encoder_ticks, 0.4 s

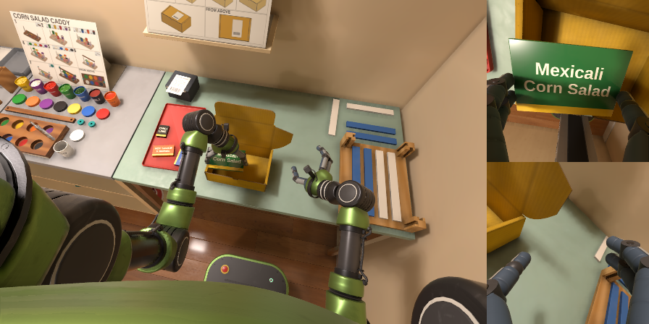R joints 2 -16 117 40 -78 13, 516 -123 166, 87 27 -42, 48 -65 59, 95, tips 0 -56 146, 12 55 147, -12 56 147. L joints 1 3 104 39 -99 104, 484 161 110, 1 2 -100, 10 -99 -2, 125, tips 0 71 145, 12 -71 146, -12 -71 146. Torso joints 755. Base. Camera 95 13 891, 45 10 -89, 21 -98 0
2065,1862,3379,2503,1159,2196,95,0,-56,146,12,55,147,-12,56,147,2058,2076,3232,2495,920,3227,125,0,71,145,12,-71,146,-12,-71,146,755,0,0,2048

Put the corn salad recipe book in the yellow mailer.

2066,1862,3379,2504,1159,2195,95,0,-57,146,12,56,147,-12,56,147,2013,2085,3111,2498,994,3138,111,0,61,148,12,-64,149,-12,-64,149,755,0,0,2048
